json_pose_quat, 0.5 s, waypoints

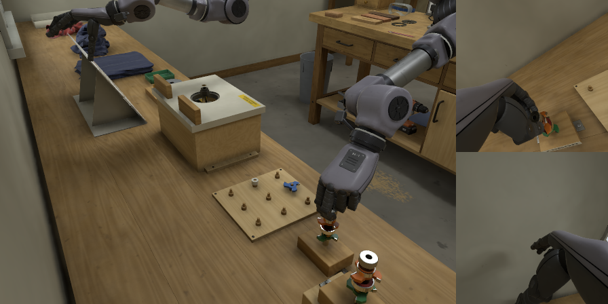R 679 -173 1189, 58 -12 -80, 67 -50 56, 96, tips 15 -12 123, 26 105 124, 5 106 125, -16 106 122, -40 102 103. L 351 529 974, 0 0 -100, -97 -22 0, 16, tips 19 -29 124, 22 -63 126, 5 -58 125, -11 -40 61, -27 -38 56. Base. Camera 795 920 1463, -40 -75 -53, -87 49 -3
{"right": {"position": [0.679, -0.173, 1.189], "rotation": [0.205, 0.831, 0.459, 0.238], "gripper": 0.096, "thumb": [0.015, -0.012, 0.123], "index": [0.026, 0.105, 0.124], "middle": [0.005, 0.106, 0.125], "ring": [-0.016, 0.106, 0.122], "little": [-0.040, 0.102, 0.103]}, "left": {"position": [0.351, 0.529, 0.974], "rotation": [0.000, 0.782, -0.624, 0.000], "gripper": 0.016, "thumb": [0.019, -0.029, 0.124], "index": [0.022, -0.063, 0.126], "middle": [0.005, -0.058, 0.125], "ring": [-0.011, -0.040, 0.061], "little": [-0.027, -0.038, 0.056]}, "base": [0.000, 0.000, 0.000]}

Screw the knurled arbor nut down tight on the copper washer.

{"right": {"position": [0.680, -0.174, 1.189]}, "left": {"position": [0.352, 0.529, 0.974], "rotation": [-0.002, 0.744, -0.668, -0.001], "gripper": 0.000, "thumb": [0.017, -0.063, 0.109], "index": [0.020, -0.041, 0.117], "middle": [0.005, -0.044, 0.118], "ring": [-0.011, -0.041, 0.057], "little": [-0.027, -0.039, 0.052]}}
